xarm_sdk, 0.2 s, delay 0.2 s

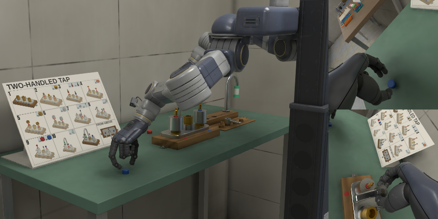R 397 54 178, 0 0 -100, 64 77 0, 19, tips 15 28 124, 24 62 125, 7 64 125, -10 42 56, -22 42 51. L 301 445 37, 0 0 -100, -24 -97 0, 34, tips 15 -22 124, 24 -71 125, 6 -71 126, -10 -41 66, -22 -39 60. Base. Camera -678 1372 487, 65 -74 -20, -75 -66 0
right.set_servo_cartesian([396.9, 53.9, 178.3, 179.9, 0.2, 140.3])
right.set_gripper_position(172)
right.move_thumb(14.6, 28.4, 124.1)
right.move_index(24.2, 61.6, 125.5)
right.move_middle(6.5, 64.1, 125.4)
right.move_ring(-10.0, 42.2, 56.1)
right.move_little(-21.8, 41.7, 50.7)
left.set_servo_cartesian([300.9, 444.7, 37.1, 179.9, 0.0, -14.2])
left.set_gripper_position(305)
left.move_thumb(15.0, -22.0, 124.0)
left.move_index(23.6, -71.4, 125.3)
left.move_middle(6.4, -71.5, 125.7)
left.move_ring(-9.8, -40.6, 65.9)
left.move_little(-21.6, -39.3, 59.8)
base.move(0.0, 0.0, 0.0)

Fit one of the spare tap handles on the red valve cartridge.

right.set_servo_cartesian([396.6, 81.6, 169.1, 180.1, 0.0, 140.3])
right.set_gripper_position(44)
right.move_thumb(17.5, 53.9, 115.2)
right.move_index(21.6, 48.4, 120.7)
right.move_middle(5.9, 51.0, 120.2)
right.move_ring(-10.1, 42.4, 55.8)
right.move_little(-21.4, 41.7, 50.6)
left.set_servo_cartesian([300.8, 444.7, 37.1, 179.9, 0.0, -14.2])
left.set_gripper_position(304)
left.move_thumb(15.1, -21.8, 124.0)
left.move_index(23.6, -71.2, 125.3)
left.move_middle(6.4, -71.7, 125.8)
left.move_ring(-9.8, -40.6, 66.0)
left.move_little(-21.3, -38.8, 59.5)
